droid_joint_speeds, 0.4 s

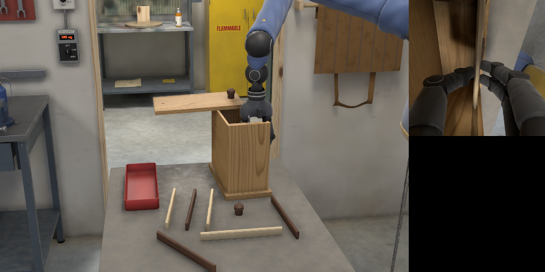R joints 111 39 -126 122 -63 4 -26, 629 -203 134, -1 1 -100, -97 -25 1, 4, tips 0 -14 176, 15 13 178, -15 13 178. Torso joints 793. Base. Camera 668 1509 797, 8 -94 -34, -100 -8 -1

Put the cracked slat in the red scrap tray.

[0.25, 0.03, 0.09, 0.06, -0.13, 0.27, 0.04, 1.00, 0.000, 0.000, 0.000, 0.000, 0.000, 0.000, 0.000, 0.000, 0.000, -0.001, 0.000, 0.000, 0.000]
